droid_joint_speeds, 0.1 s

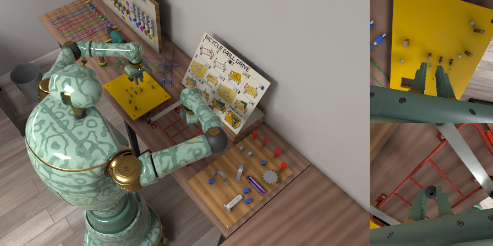R joints 101 27 -109 97 119 -87 129, 472 -116 103, -2 0 -100, -58 -81 1, 20. L joints 77 51 -76 103 115 -112 -8, 472 261 110, 0 0 -100, -100 9 0, 18. Torso joints 363. Base. Camera -129 -698 1349, 39 40 -83, 72 -70 0

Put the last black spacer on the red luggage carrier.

[-0.10, -0.75, 0.13, -0.99, 0.26, -0.15, -0.18, 0.90, 0.00, 0.00, 0.00, 0.00, 0.00, 0.00, 0.00, 0.83, 0.000, 0.000, 0.000, 0.00]
